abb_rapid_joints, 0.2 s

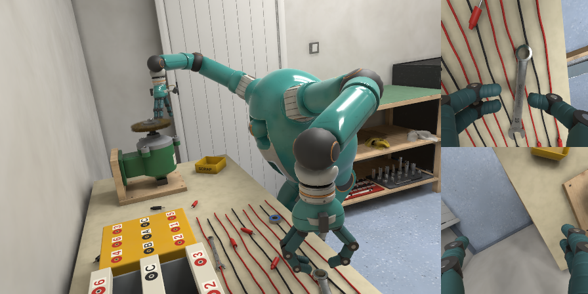R joints 145 83 -100 103 116 -92 -15, 486 -265 1014, 0 -1 -100, 47 88 -1, 126, tips 0 -75 146, 12 74 147, -12 74 147. L joints 119 115 -115 63 -66 79 130, 351 725 870, 0 0 -100, -95 31 0, 32, tips 0 25 130, 12 -24 130, -12 -24 130. Torso joints 377. Base. Camera 631 1170 1282, -25 -92 -29, -95 29 -12
T_ROB_R: MoveAbsJ [144.8,82.6,-100.2,103.0,115.6,-92.4,-14.6], vmax, fine, tool0;
T_ROB_R: g_MoveTo 126.1;
T_ROB_R: Set_thumb [0.0,-74.9,145.6];
T_ROB_R: Set_index [11.5,73.7,146.7];
T_ROB_R: Set_middle [-11.5,73.7,146.7];
T_ROB_L: MoveAbsJ [119.2,114.9,-114.6,63.4,-66.4,78.6,129.9], vmax, fine, tool0;
T_ROB_L: g_MoveTo 32.0;
T_ROB_L: Set_thumb [0.0,25.0,129.9];
T_ROB_L: Set_index [11.5,-24.1,130.5];
T_ROB_L: Set_middle [-11.5,-24.1,130.4];
Set_torso [376.6];
Set_base [0.0,0.0,0.0];

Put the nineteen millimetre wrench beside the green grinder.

T_ROB_R: MoveAbsJ [144.8,82.5,-100.2,102.9,115.6,-92.4,-14.6], vmax, fine, tool0;
T_ROB_R: Set_index [11.5,73.6,146.8];
T_ROB_R: Set_middle [-11.5,73.6,146.8];
T_ROB_L: MoveAbsJ [116.1,112.0,-118.5,58.5,-60.6,75.0,125.3], vmax, fine, tool0;
T_ROB_L: Set_thumb [0.0,25.2,130.0];
T_ROB_L: Set_index [11.5,-23.4,130.8];
T_ROB_L: Set_middle [-11.5,-23.4,130.8];
